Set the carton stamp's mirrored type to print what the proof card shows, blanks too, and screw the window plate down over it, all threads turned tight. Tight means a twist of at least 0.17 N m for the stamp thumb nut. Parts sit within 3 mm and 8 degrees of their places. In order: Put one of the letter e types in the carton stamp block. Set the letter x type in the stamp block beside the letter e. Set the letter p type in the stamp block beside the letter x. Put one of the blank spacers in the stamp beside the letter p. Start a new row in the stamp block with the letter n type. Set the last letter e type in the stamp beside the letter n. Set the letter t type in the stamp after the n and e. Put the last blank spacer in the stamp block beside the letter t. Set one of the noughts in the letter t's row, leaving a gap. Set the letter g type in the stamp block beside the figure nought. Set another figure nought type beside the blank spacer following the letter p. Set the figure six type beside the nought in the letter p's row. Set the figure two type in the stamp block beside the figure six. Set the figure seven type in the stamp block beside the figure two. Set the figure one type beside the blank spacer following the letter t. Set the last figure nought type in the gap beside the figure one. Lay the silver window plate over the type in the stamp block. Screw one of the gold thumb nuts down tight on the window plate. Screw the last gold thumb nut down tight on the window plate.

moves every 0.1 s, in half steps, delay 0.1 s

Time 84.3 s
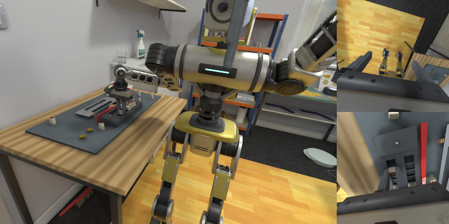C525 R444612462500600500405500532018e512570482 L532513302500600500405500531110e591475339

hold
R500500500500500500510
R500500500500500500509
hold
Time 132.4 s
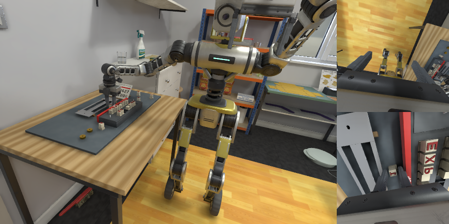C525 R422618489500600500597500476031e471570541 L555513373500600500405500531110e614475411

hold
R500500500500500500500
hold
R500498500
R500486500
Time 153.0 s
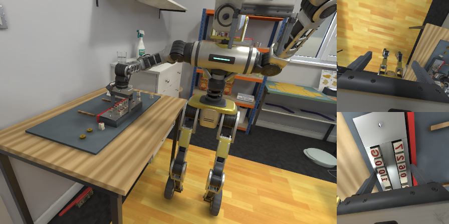C525 R441613473495600501405495531092e464560541 L555513373500600500405500531110e614475411

hold
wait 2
R500500500500500500510
R500500500500500500508
hold
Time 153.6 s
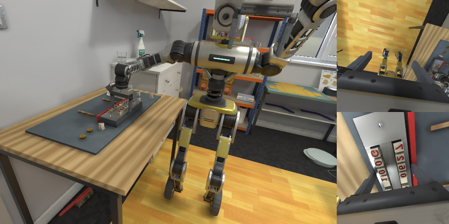C525 R441613473495600501405495531102e464560541 L555513373500600500405500531110e614475411

hold
R500496500
R503482501498500494500
R502470496496500491500
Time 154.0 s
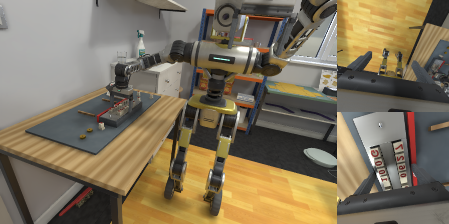C525 R441612472495600501405495531100e464560541 L555513373500600500405500531110e614475411

R494464487498502494500
R484468472501504497460
R472482451500506500460
R461496430500508500460e439456440
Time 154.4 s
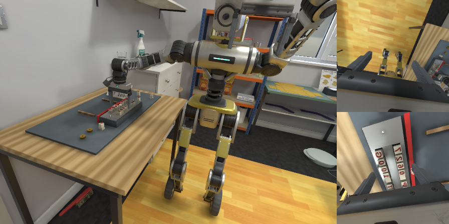C525 R440606471500600500405500532100e461559538 L555513373500600500405500531110e614475411

R453500411500510500500e428430421
R449500404500512500500
R450498411498512501460
R452498421498510501500e460370400
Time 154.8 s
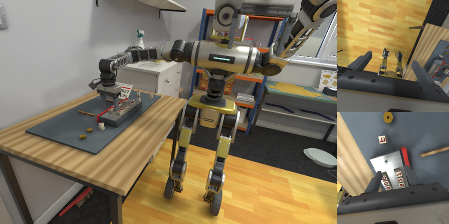C525 R430605452501600501408500539060e446544521 L555513373500600500405500531110e614475411

R455498424498510501500e480382386
R456502419498510501500e494420379
R459510424498508501500
R472524444497506499500
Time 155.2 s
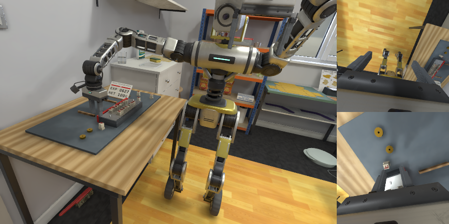C525 R421604437500600501411500546037e440519496 L555513373500600500405500531110e614475411

R483532468497504499500e506496441
R491532487e507492457
R497522495
R500510500
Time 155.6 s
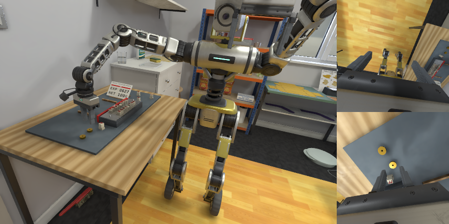C525 R416610426500600500413500549037e442517481 L555513373500600500405500531110e614475411

hold
hold
hold
R500532500e504504478
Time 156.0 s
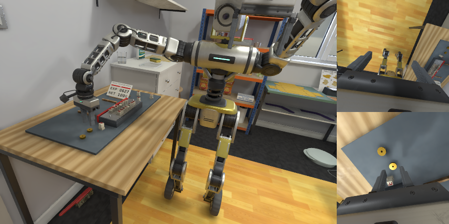C525 R415612426500600500413500549037e442517480 L555513373500600500405500531110e614475411

R503558501e510506453
R506554501502500499500e516498441
R500530500e522486442
R496512501499500503500e518484459
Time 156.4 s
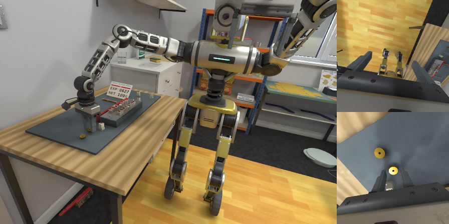C525 R416621426501600500413500549037e444518472 L555513373500600500405500531110e614475411

R496502501499502503482e510490479
Re504496492
hold
R500500500
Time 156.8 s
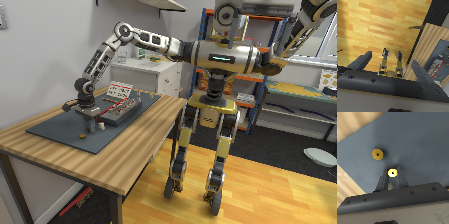C525 R415622426500600500413500550023e447516466 L555513373500600500405500531110e614475411

R500498500
R500488500
R501474502500498500500
R502452503500496500500
